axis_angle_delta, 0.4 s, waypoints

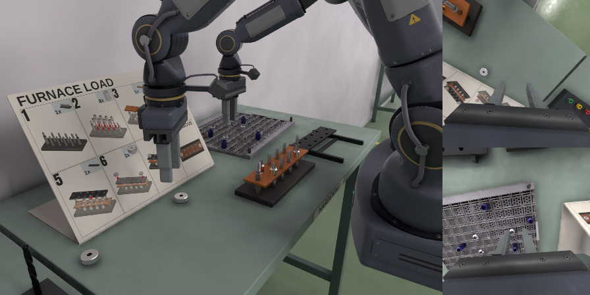R 591 -158 92, 0 0 -100, 9 100 0, 25. L 459 291 146, 0 0 -100, -40 92 0, 44. Base. Camera 100 716 418, 47 -79 -39, -86 -51 -1

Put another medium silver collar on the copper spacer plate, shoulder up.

right position: 2.2 -1.9 -3.7; rotation: 0.63 -0.05 -0.78 0.5
left position: 0.0 0.0 0.0
base: 0.0 0.0 0.0
